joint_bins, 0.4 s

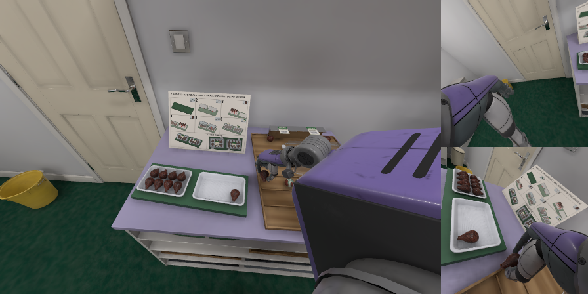R joints -14 46 30 128 49 -64 9, 341 -388 888, -1 0 -100, 100 2 -1, 19, tips 15 23 124, 15 69 125, 7 45 63, -10 42 56. L joints 24 69 50 114 79 -109 7, 349 471 1181, 0 0 -100, -100 0 0, 96, tips 15 12 123, 21 -106 124, 4 -106 125, -13 -107 122. Torso joints 465. Base. Head -34 42. Camera 139 -47 1359, 61 -42 -68, -56 -83 0

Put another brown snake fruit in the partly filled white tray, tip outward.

186 125 51 144 74 98 179 8 128 128 128 128 128 128 128 128 128 128 128 128 128 128 128 128 128 128 128 255 128 128 128 128 128 128 128 128 128 128 128 128 128 128 128 128 128 128
